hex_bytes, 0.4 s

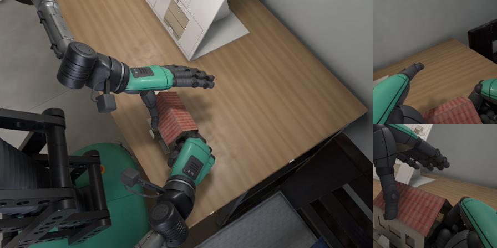R -30 647 255, -22 76 61, 66 -34 67, 0, tips 21 44 81, 19 41 121, 6 43 74, -10 40 66, -22 39 60. L -46 584 300, 30 92 -24, -87 16 -47, 96, tips 16 2 124, 27 -143 97, 4 -153 102, -17 -145 97, -38 -123 85. Base. Camera 659, -3 91 42, 100 3 0

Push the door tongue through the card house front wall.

800800800800800800FFF8008008008017F18008008008008008008008008008008188BF7AA9FF8038C4000800800800800800800800800800800800800800800800800800800
